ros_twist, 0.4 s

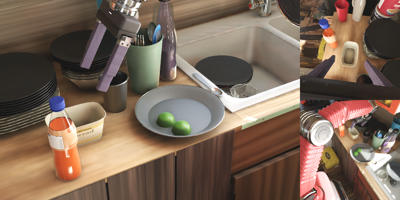R 598 328 1082, 2 49 -87, 100 -4 0, 107. Camera -291 634 1642, 73 -37 -57, -47 -88 -3

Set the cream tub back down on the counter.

finished: true
